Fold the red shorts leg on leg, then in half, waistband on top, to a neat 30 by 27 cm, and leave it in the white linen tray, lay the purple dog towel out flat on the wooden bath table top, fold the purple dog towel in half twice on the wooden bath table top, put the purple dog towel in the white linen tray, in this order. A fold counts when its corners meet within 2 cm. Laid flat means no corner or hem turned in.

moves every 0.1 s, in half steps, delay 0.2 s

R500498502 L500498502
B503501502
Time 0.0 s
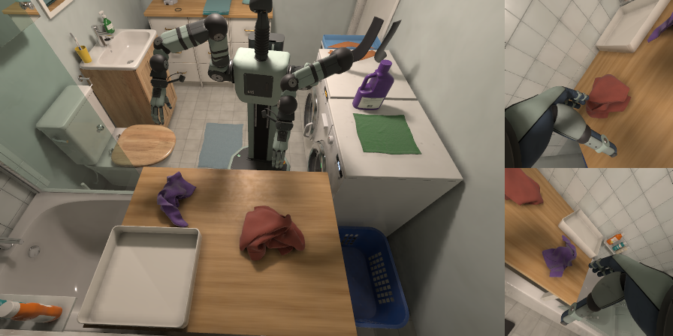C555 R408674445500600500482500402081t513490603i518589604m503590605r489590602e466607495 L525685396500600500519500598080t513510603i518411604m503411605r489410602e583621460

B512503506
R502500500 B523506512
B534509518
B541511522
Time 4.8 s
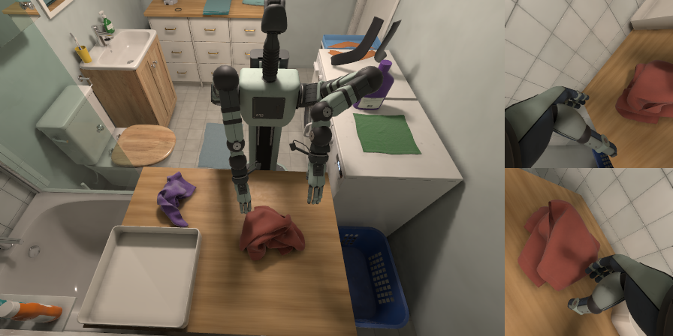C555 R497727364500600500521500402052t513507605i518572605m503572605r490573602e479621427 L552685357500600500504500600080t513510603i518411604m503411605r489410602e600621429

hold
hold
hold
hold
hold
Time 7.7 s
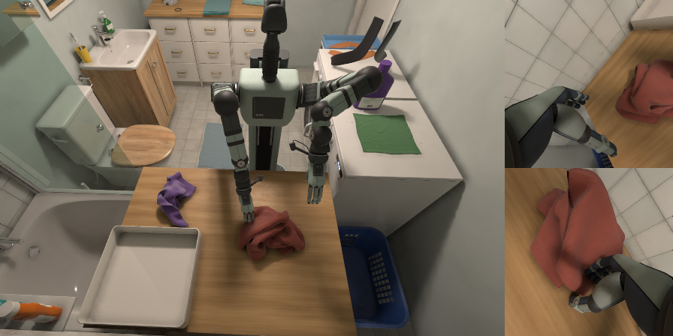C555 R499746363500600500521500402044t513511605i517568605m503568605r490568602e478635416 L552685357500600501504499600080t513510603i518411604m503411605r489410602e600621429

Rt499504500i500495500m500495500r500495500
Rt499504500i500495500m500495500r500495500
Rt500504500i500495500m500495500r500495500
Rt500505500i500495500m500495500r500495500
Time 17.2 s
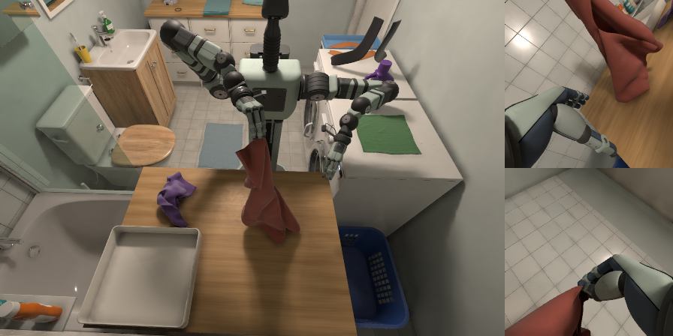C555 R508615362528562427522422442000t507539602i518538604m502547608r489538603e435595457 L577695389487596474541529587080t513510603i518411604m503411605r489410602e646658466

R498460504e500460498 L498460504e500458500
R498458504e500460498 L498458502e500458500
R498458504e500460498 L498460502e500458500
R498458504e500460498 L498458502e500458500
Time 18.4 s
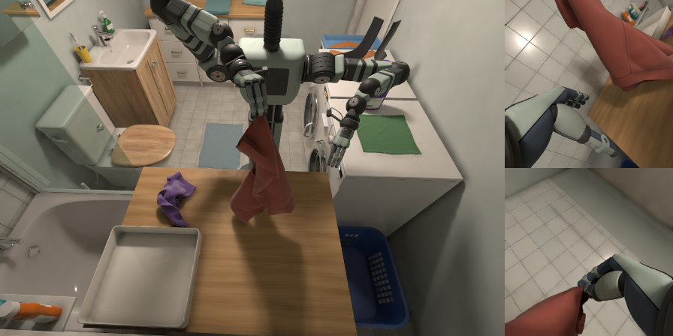C555 R508597362528562427522422442000t506539602i518538604m502547608r489538603e435575456 L577677389487596474541529587080t513510603i518411604m503411605r489410602e646639466

hold
R496496504
hold
hold
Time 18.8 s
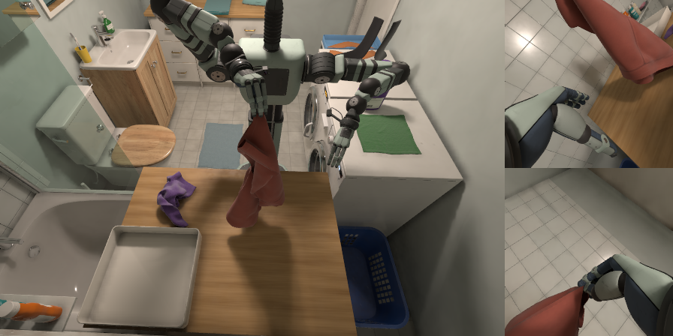C555 R508597362528562427522422442000t506539602i517538604m502547608r489538603e435575457 L577677389487596474541529587080t513510603i518411604m503411605r489410602e646639466

hold
hold
hold
hold
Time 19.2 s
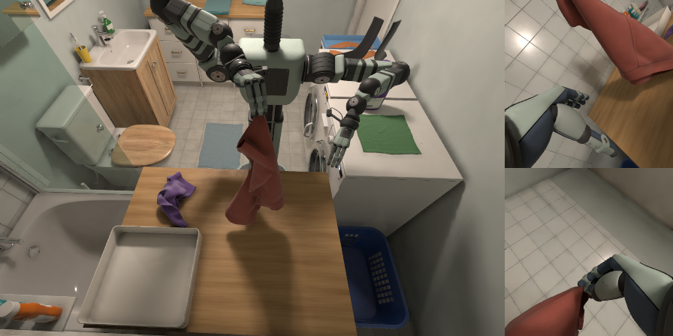C555 R508597362528562427522422442000t506539602i518538604m502547608r489538603e435575457 L577677389487596474541529587080t513510603i518411604m503411605r489410602e646639466

hold
hold
hold
hold
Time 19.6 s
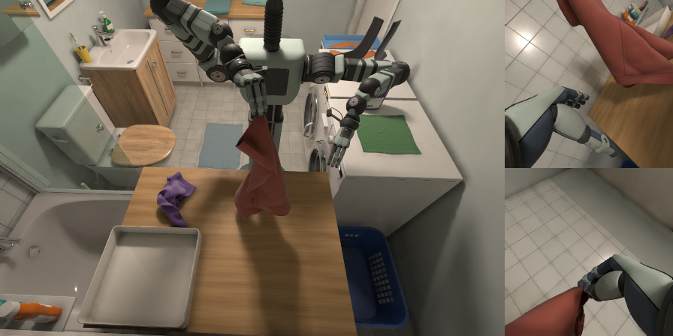C555 R508597362528562427522422442000t506539602i518538604m502548608r489538603e435575457 L577677389487596474541529587080t513510603i518411604m503411605r489410602e646639466

hold
hold
hold
hold
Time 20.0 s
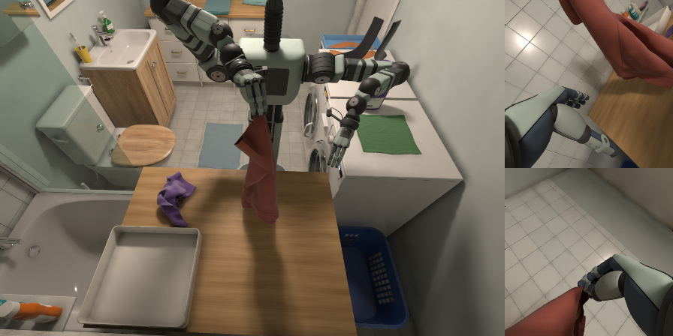C555 R508597362528562427522422442000t506539602i517538604m502548608r489538603e435575457 L577677389487596474541529587080t513510603i518411604m503411605r489410602e646639466

hold
hold
hold
hold
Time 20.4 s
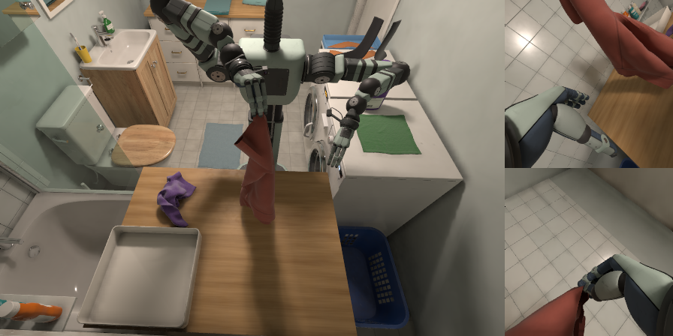C555 R508597362528562427522422442000t506539602i517538604m502548608r489538603e435575457 L577677389487596474541529587080t513510603i518411604m503411605r489410602e646639466

hold
hold
hold
hold
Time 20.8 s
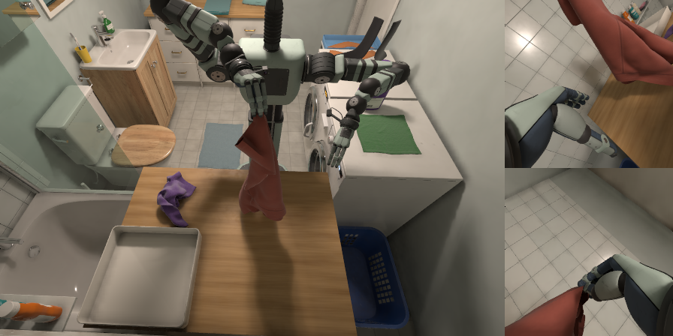C555 R508597362528562427522422442000t506539602i517538604m502548608r489538603e435575457 L577677389487596474541529587080t513510603i518411604m503411605r489410602e646639466

hold
hold
hold
hold
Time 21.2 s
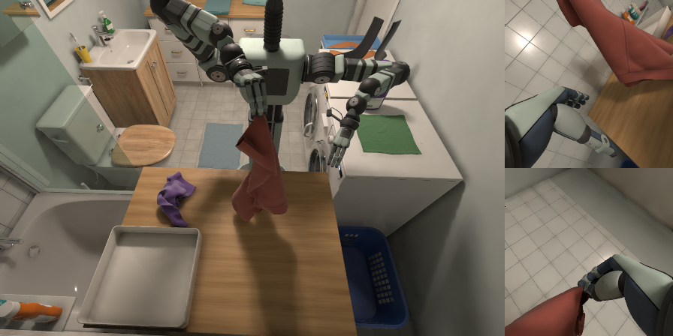C555 R508597362528562427522422442000t506539602i517538604m502548608r489538603e435575457 L577677389487596474541529587080t513510603i518411604m503411605r489410602e646639466

hold
hold
hold
hold
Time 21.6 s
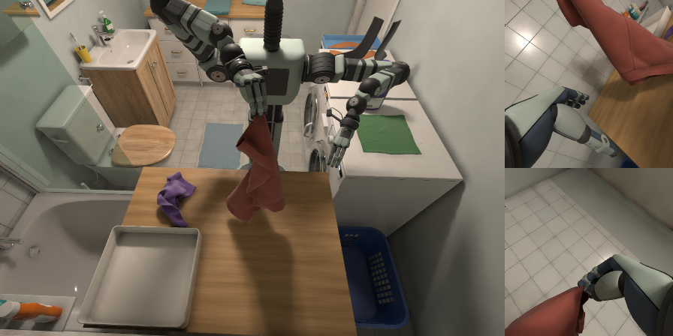C555 R508597362528562427522422442000t506539602i517538604m502547608r489538603e435575457 L577677389487596474541529587080t513510603i518411604m503411605r489410602e646639466

hold
hold
hold
hold
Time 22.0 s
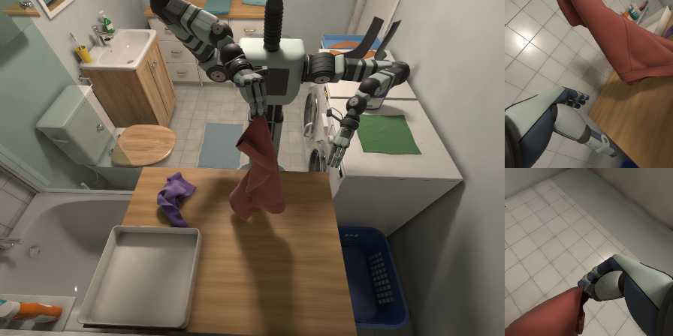C555 R508597362528562427522422442000t506539602i517538604m502548608r489538603e435575457 L577677389487596474541529587080t513510603i518411604m503411605r489410602e646639466

hold
hold
hold
hold
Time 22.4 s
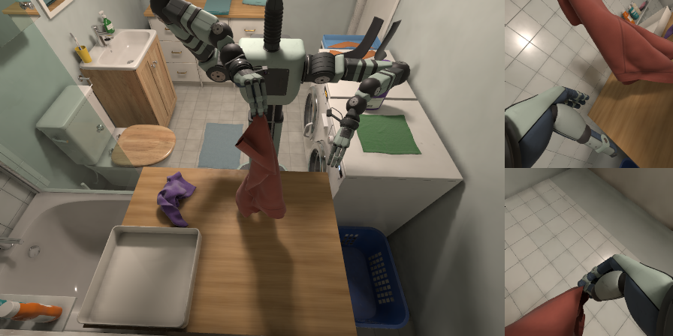C555 R508597362528562427522422442000t506539602i517538604m502548608r489538603e435575457 L577677389487596474541529587080t513510603i518411604m503411605r489410602e646639466

hold
hold
hold
hold
